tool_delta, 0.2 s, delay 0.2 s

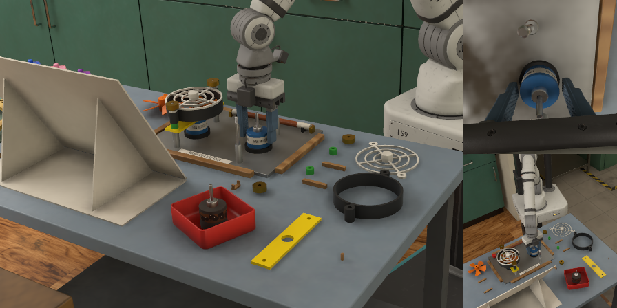R 9 658 1420, -1 100 0, 82 1 -57, 58. Base. Camera 699, -3 44 90, 100 7 0

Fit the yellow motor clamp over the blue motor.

R499501461 B500500500
